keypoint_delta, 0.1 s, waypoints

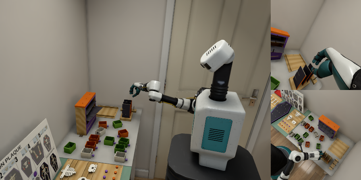R 12 593 1327, -41 87 28, -49 -47 74, 14, tips 15 32 125, 24 61 125, 7 61 125, -10 40 66, -21 39 60. Base. Camera 831, 2 39 92, 100 -5 0

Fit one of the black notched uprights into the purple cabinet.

R500512500503502497498497503t500500500i500500500m500502500r500500500l500500500 B500501499
